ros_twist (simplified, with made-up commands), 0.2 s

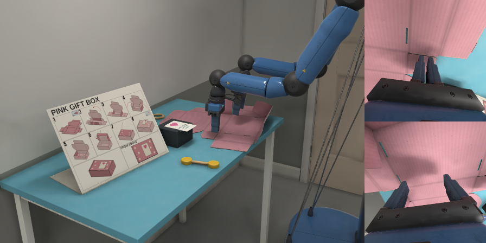R 514 -43 67, 13 -1 -99, 0 100 -1, 83. L 566 160 37, 4 2 -100, 0 100 2, 10. Base. Camera 95 1749 697, 34 -87 -35, -93 -36 -2

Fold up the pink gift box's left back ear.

right_twist: {linear: {x: -0.030, y: 0.026, z: -0.137}, angular: {x: 0.01, y: -0.03, z: 0.00}}
right_gripper: {position: 0.083}
left_twist: {linear: {x: 0.058, y: 0.185, z: -0.007}, angular: {x: 0.03, y: -0.04, z: 0.00}}
left_gripper: {position: 0.000}
cmd_vel: {linear: {x: 0.000, y: 0.000}, angular: {z: 0.00}}
